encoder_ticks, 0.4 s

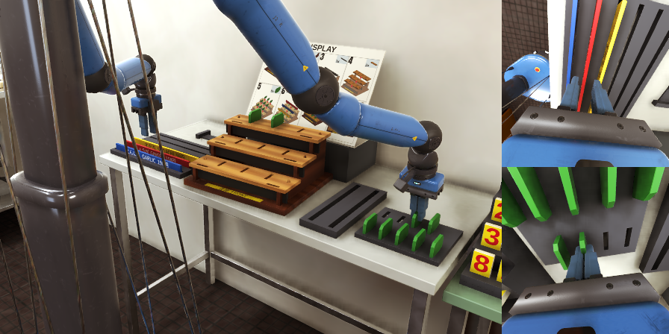R joints 42 31 42 6 -64 -35, 496 -561 43, 17 -3 -98, 17 99 0, 7. L joints 16 21 69 0 -90 -117, 542 351 102, 0 0 -100, 98 -18 0, 27. Torso joints 845. Base. Camera -677 -716 636, 81 44 -39, 48 -88 0
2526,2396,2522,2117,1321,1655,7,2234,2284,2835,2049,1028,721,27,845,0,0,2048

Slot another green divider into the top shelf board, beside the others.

2481,2326,2738,2105,1180,1713,0,2234,2285,2834,2049,1028,720,27,845,0,0,2048
